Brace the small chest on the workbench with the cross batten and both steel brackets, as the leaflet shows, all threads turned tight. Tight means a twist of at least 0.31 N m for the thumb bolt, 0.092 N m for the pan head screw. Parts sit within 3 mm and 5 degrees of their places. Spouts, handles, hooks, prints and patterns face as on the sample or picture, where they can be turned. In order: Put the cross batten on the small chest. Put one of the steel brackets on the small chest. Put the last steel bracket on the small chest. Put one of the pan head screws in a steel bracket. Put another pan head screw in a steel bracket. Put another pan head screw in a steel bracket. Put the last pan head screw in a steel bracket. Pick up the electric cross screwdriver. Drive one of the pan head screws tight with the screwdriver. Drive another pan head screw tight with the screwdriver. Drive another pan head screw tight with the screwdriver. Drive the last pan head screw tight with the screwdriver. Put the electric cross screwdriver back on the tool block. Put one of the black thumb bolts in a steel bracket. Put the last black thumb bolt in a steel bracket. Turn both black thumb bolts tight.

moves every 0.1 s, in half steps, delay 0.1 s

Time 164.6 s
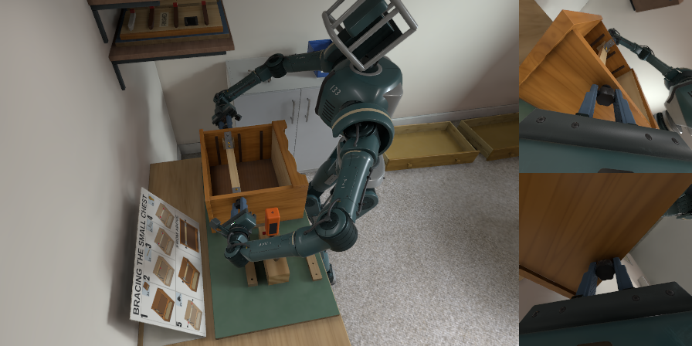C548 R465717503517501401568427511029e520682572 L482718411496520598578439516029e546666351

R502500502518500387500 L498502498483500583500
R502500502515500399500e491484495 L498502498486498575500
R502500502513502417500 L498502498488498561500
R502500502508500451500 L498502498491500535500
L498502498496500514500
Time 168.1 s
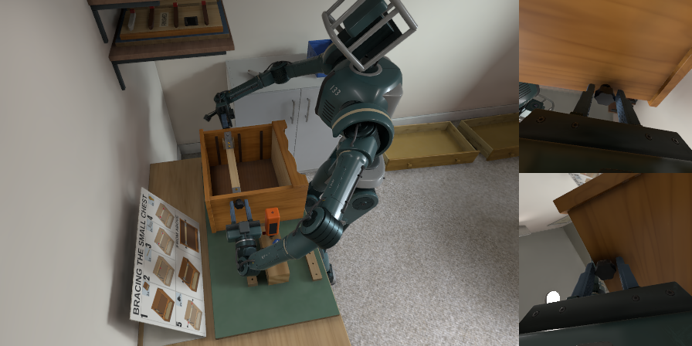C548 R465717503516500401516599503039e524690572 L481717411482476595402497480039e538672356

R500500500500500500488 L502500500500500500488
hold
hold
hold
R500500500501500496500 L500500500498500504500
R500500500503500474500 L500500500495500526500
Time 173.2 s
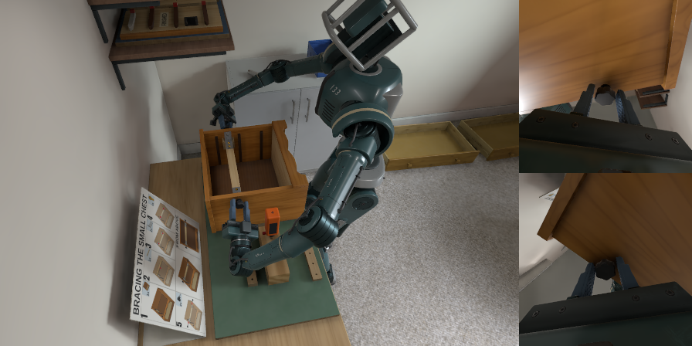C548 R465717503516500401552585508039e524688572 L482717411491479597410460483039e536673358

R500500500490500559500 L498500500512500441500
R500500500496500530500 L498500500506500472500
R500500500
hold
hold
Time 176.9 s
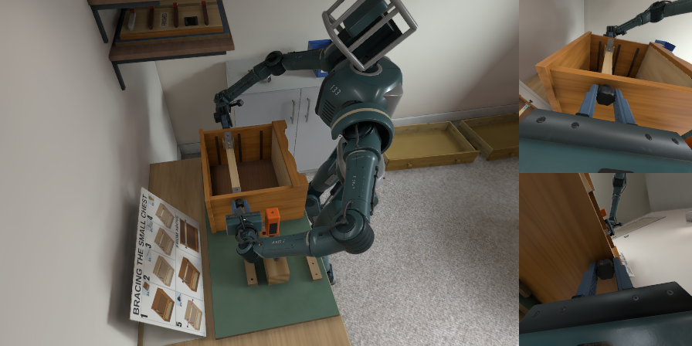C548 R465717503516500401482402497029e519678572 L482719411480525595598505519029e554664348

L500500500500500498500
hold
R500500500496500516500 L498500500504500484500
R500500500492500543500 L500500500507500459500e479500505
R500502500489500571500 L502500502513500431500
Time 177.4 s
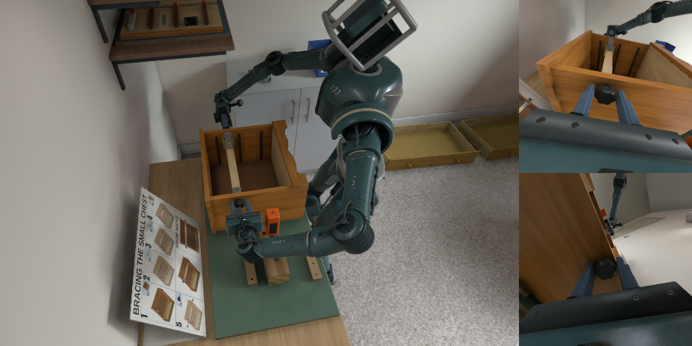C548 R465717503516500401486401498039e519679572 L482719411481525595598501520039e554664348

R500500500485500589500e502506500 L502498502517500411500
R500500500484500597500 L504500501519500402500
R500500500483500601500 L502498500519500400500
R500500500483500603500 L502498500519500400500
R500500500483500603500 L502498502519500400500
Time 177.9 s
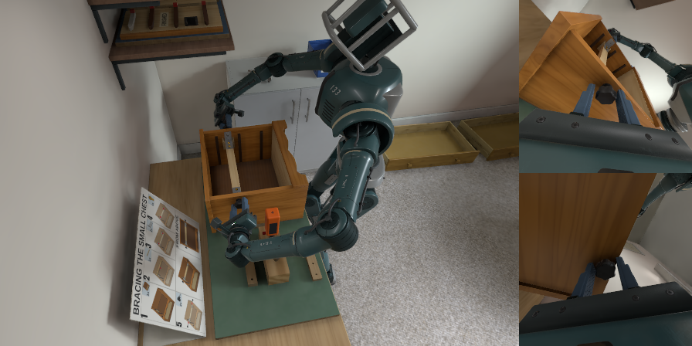C548 R465717503516500401559420510039e520681572 L482719411498518598570430514039e545666352

R500500500483502601500 L502498500517500397500e465514520
R500500500483502601500 L500498500517498397500
R500500500483500601500 L500496500519498400500
R500500500483500601500 L500498500519500400500
R500500500483500601500e502508498 L498496500519500400500
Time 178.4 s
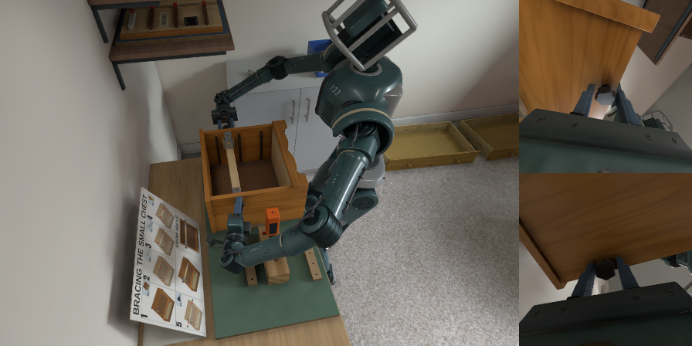C548 R465717503516500401599501516039e522685573 L483718411505498600485401498039e537671356

R500500500483500603500 L498498500519500400500
R500500500483500603500 L500498500519500400500e498502502
R500500500483500601500 L498498500519500400500
R500500500484500595500 L498498500516500405500
R500500500485500583500 L498500500515500417500
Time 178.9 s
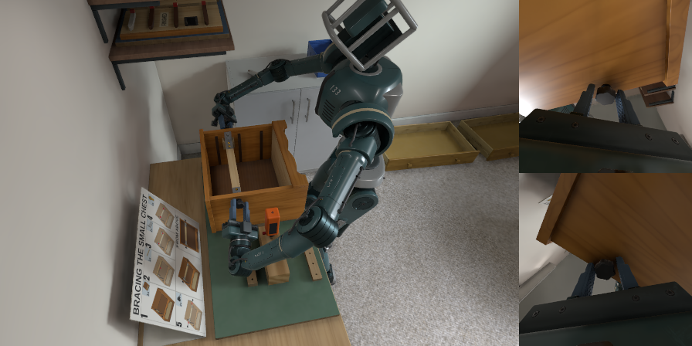C548 R465717503516500401558581509039e524688573 L482717411493479598413453484039e536673358

R500500500490500559500 L498500500512500441500
R500500500 L498500500506500472500
R500500500499500506500 L500500500
hold
hold
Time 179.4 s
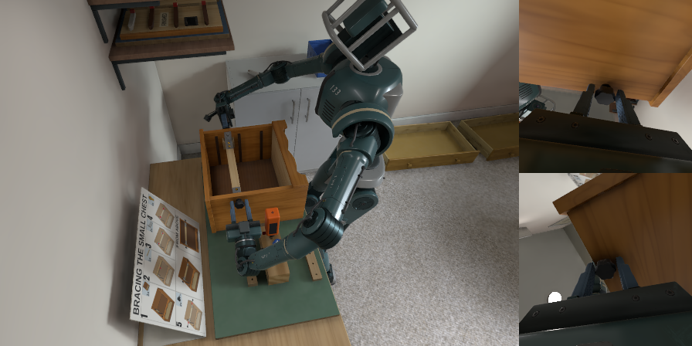C548 R465717503516500401518598503039e524690572 L482717411483477596402496481039e538672356

R500500500500500500488 L500500500500500500488
hold
hold
hold
R500500500502500486500 L500500500496500514500
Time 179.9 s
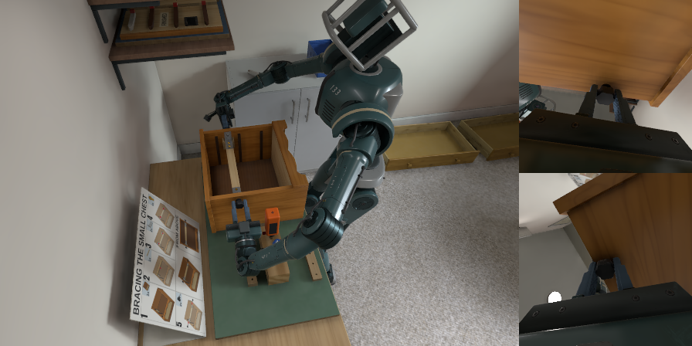C548 R465717503516500401518598503029e524690572 L482717411483477596402496481029e539672356

R500500500507500463500 L502500500491500539500
R500500500510500437500 L502500500488500563500e487502508
R500500500512500421500 L502502500486500579500
R500500500513500413500 L502502500483500587500
R500500500513500411500 L502502500483500589500
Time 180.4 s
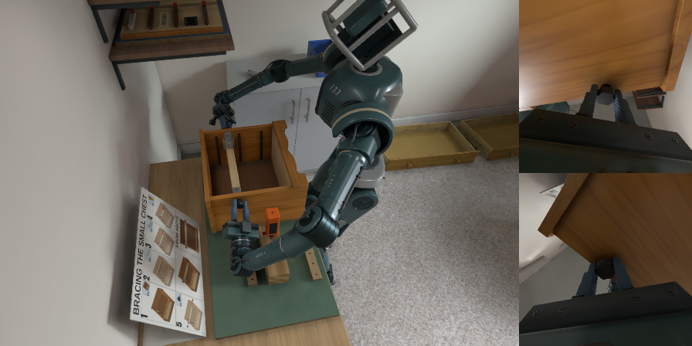C548 R465717503516500401561579510029e524688572 L482717411494480598416449484029e536673357

R500500500514500409500 L502502500483500589500
R500500500514500409500e492484501 L502504500483500589500
R500500500514500409500 L500504500482500591500e507484493
R500500500516500409500 L500504500482500591500
R500500500514500409500 L500504500483500589500
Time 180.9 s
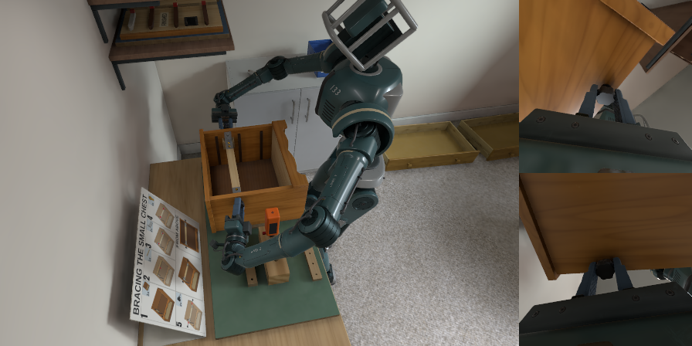C548 R465717503516500401598507516029e522684573 L482718411505496600480402497029e537672357

R500500500513502411500 L500504500483500589500
R500500500513500411500 L500504500483500589500
R500500500514500409500 L500504500483500589500e526478483
R500500500516500409500 L498504500482500591500
R500500500516500409500 L498504500480500590500
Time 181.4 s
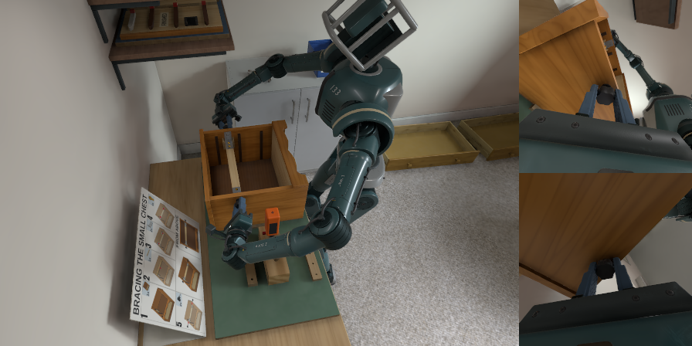C548 R465717503516500401572431512029e521682573 L482718411500515599558419512029e542667353

R500500500514500409500 L498504498481500588500
R500500500514500409500 L498504498483500589500
R500500500513500417500 L496502498483500583500
R500500500511500427500 L498502498485500573500
R500500500509500447500 L498502498489500551500
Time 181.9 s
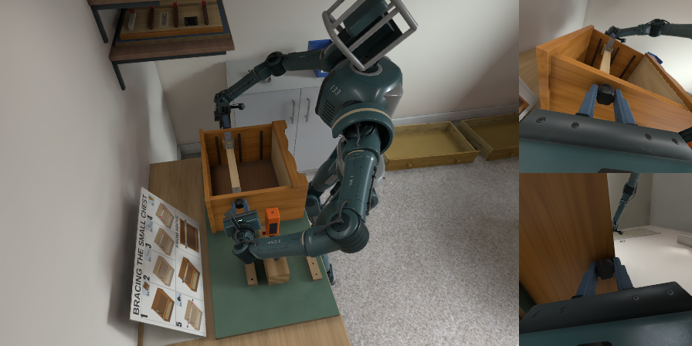C548 R465717503516500401502400500029e519679572 L482719411484525596597486519029e551664349

R500500500503500474500e496492498 L498502498495500526500
hold
hold
hold
R500500500498500500510 L500502498498500498510
hold
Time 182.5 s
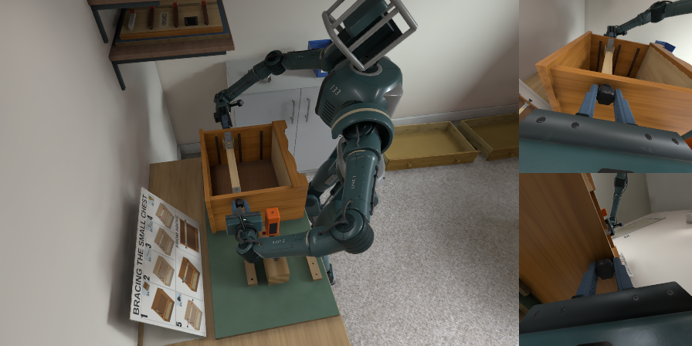C548 R465717503516500401484401497029e518678572 L482719411480525595598504519029e554663348

L500502498500500498500
hold
R500500500498500516500 L500498502504500484500
R500500500492500543500 L500498502508500457500
R500500500489500569500 L502500502513500429500
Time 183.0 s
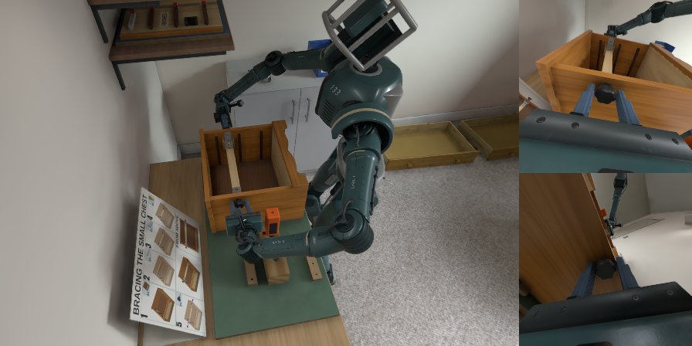C548 R465717503516500401488401498039e519678572 L482719411481525595598500520039e554664348

R500502500485500589500 L502500500517500411500e464506514
R500500500483500599500 L502500500519498402500
R500500500483502601500 L502498500519498400500
R500500500483502601500 L504498501519500400500
R500500500483500601500 L502496500519500400500
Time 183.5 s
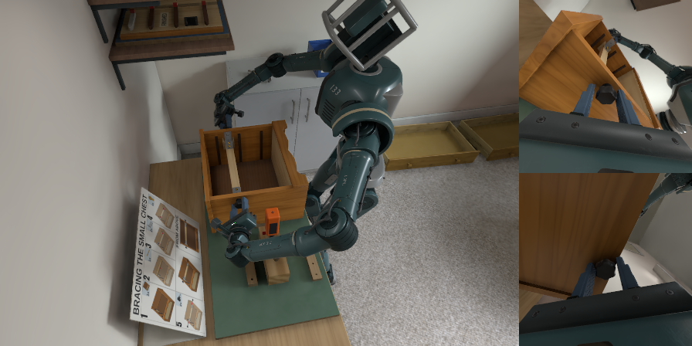C548 R465717503516500401561422510039e520681573 L482719411498518598568428514039e545666352

R500500500483500601500 L500498502519500398500
R500500500483500603500 L500498500519500398500e467514520
R500500500483500603500e504506501 L500498500519500400500
R500500500483500601500 L498496500517500401500
R500500500483500601500 L500498500517500399500
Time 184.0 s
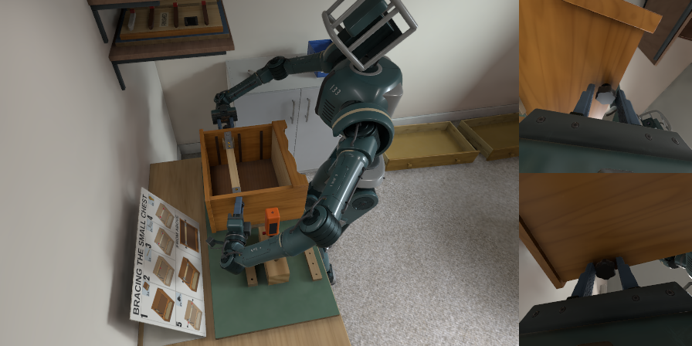C548 R465717503516499401599503516039e522685573 L482718411505497600484401498039e537671357

R500500500483502601500 L500498500519498400500
R500500500483502601500 L500498500519498400500
R500500500483500601500 L498498500519500400500e504498497
R500500500484500595500 L496500499518500406500
R500500500487500583500 L496498499517500417500
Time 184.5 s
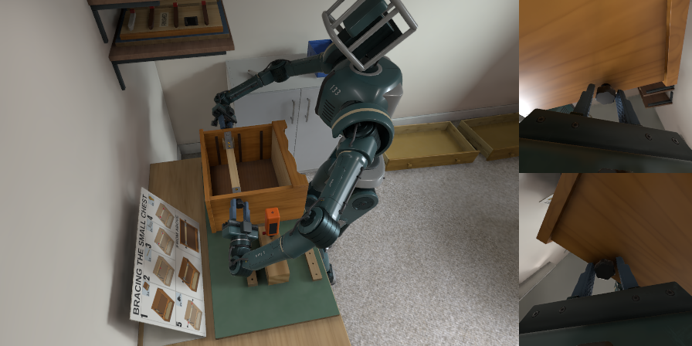C548 R465717503516499401556582509039e524688573 L482717411492480598412455484039e537673357

R500500500490500559500 L498498500512500441500
R500498500494500530500 L500500500504500472500
hold
L500500500500500500500
L500500500
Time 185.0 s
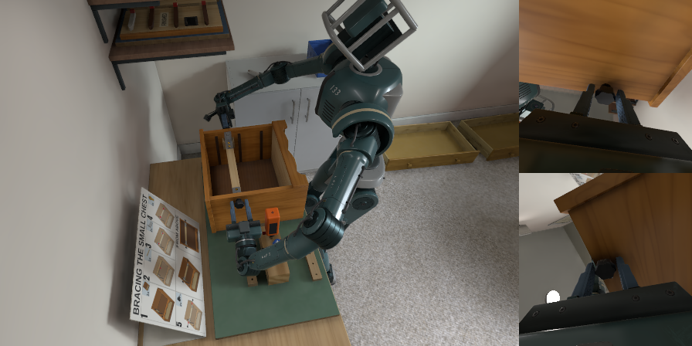C548 R465717503516499401516599502039e525690572 L482717411482477596402498481039e539672356

hold
R500500500500500500488 L500500500500500500488
hold
hold
hold
R500500500504500486500 L500500500496500514500
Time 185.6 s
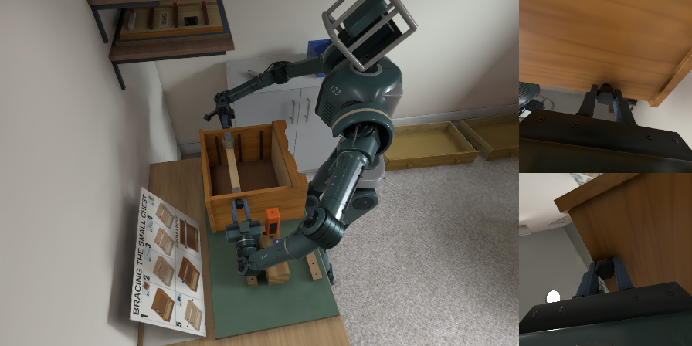C548 R465717503516499401516599502029e525690572 L482717411482477596402498481029e539672356

R500500500507500461500 L502500500493500539500
R500500500510500437500 L502500500488500563500
R500500500514500419500e494484503 L502502500484500579500e485504510
R500500500515500411500 L502502500483502589500
R500500500516500409500 L502502500482502591500
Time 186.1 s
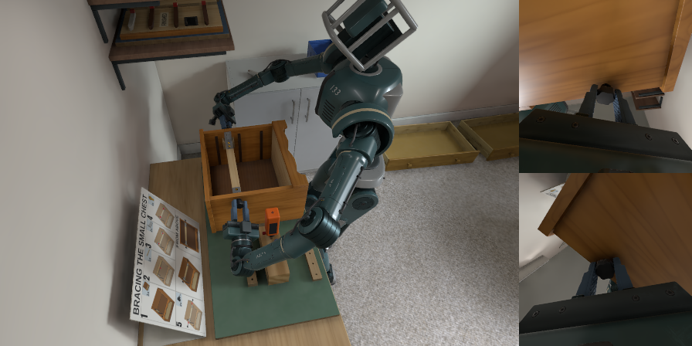C548 R465717503516500401560579510029e524688573 L482717411493480598415450484029e537673357

R500500500516500409500 L502502500482500591500
R500500500514500407500 L502504500482500591500
R500500500514502407500 L502504500482500592500e501484494
R500500500514502407500 L502504500482500591500
R500502500514500409500 L500504500482500591500
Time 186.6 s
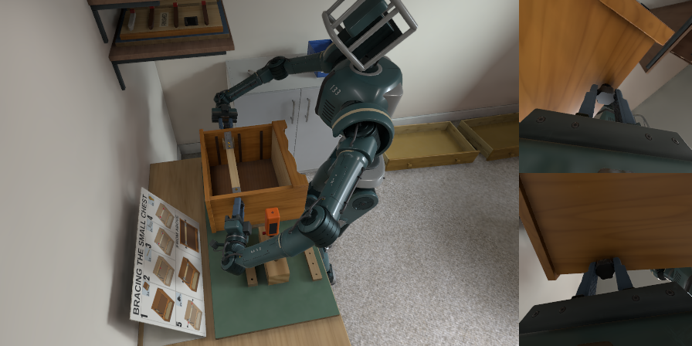C548 R465717503516500401598507516029e522685573 L482718411504496600481402497029e536671357

R500502500514500409500 L500504500482500591500
R500502500516502407500e492484501 L500504500482500591500
R500502500516502407500 L498504500482500591500
R500502500514502409500 L498504500482500591500
R500500500514502409500 L498504498480500590500
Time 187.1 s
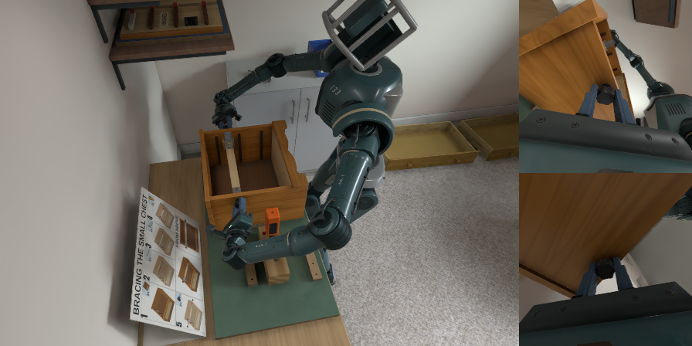C548 R465717503516500401571430511029e520681573 L482718411500515599559420512029e542667353

R500500500516500407500 L498504498480500590500
R500500500516500407500 L498502498482500591500
R500500500513500415500 L498502498483500585500
R500500500512500425500 L498502498484500575500
R500500502509500447500 L498502498489500553500
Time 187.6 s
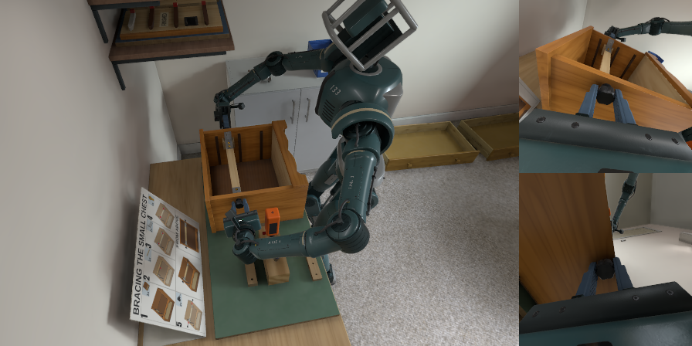C548 R465717503516500401499400499029e519679572 L482719411484524596598489519029e552664349

R500500502503500474500 L498502498495500526500
hold
hold
R500500502498500500510 L500502498498500498510
hold
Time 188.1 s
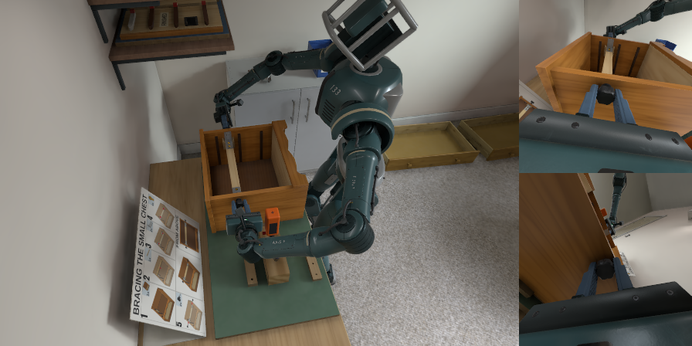C548 R465717503516501401481402496029e519678572 L482719411480524595598507519030e554664348

R500500500
hold
R500500498499500506500 L500498500503500494500
R500500500496500530500 L500500502506500470500
R500500500491500557500e502500502 L500500502511500443500e477502507
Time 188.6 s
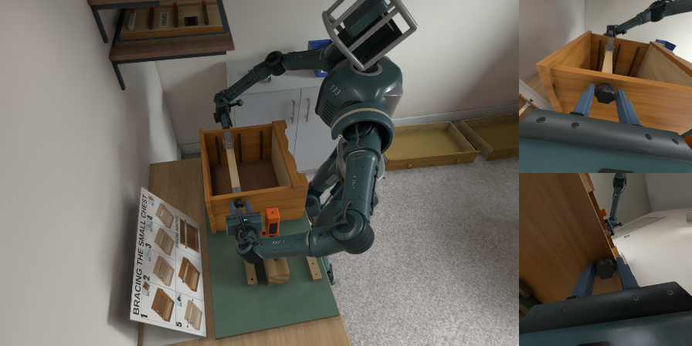C548 R465717503516500401484401497039e519678572 L482719411481525595598503519039e554664348

R500500500486500579500 L502500502514498421500
R500500500484500593500 L502498500518498408500
R500500500483500601500 L504500501519500400500
R500500500483500603500 L502498500519500398500
R500500500483500601500 L502498500519500398500e457514521
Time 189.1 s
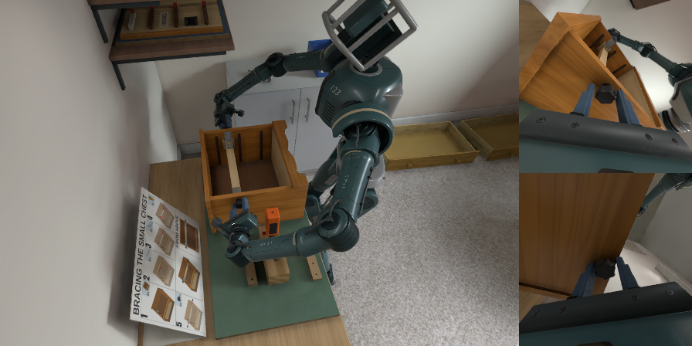C548 R465717503516500401559420510039e520680573 L482719411498518598571431514039e546666351

R500500500483500601500 L502498500519500400500
R500500500483500601500 L500496500519500400500
R500500500483500603500 L500498500517500399500
R500500500483500603500e504508501 L500498502517500399500
R500500500483500601500 L500498502519500400500
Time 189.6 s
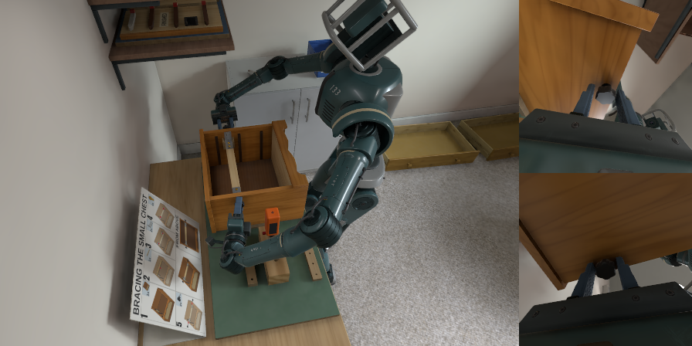C548 R465717503516500401599500516039e522684573 L482718411505498600487401499039e538670356

R500500500483500601500 L500498500519498400500
R502502500483500601500 L498498500519500400500e495502505
R500500500483500603500 L498496500519500400500
R500500500483500599500 L496498499519500402500
R500500500485500589500 L498500498515500411500
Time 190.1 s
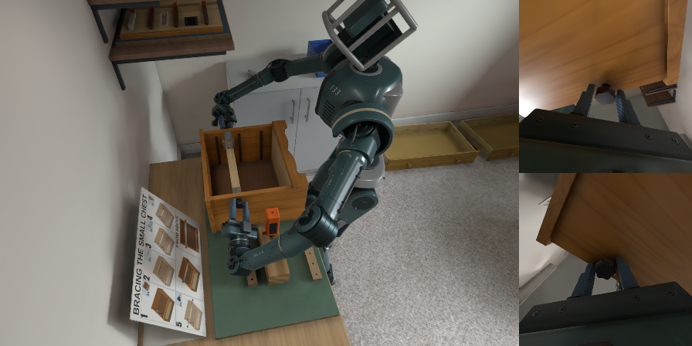C548 R465717503516500401559580509039e523687573 L482717411493480598414452484039e536673358

R500500500489500573500 L498500500513500427500
R500500500492500543500 L500500500508500457500
hold
R500502500500500502500 L500500500500500498500
R500500500
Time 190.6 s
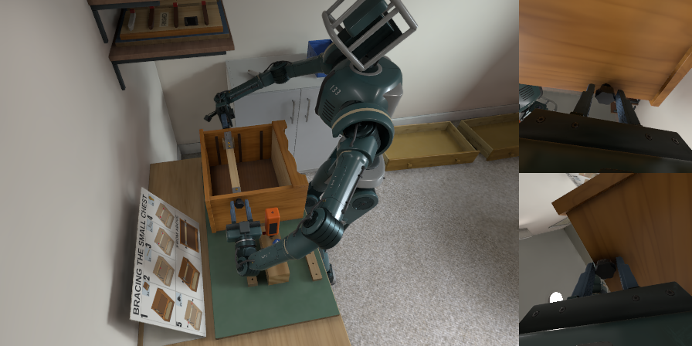C548 R465717503516500401519598503039e524690572 L482717411483477596402494481039e539672356

hold
hold
R500500500500500500488 L500500500500500500488
hold
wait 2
R500500500501500496500 L500500500499500504500
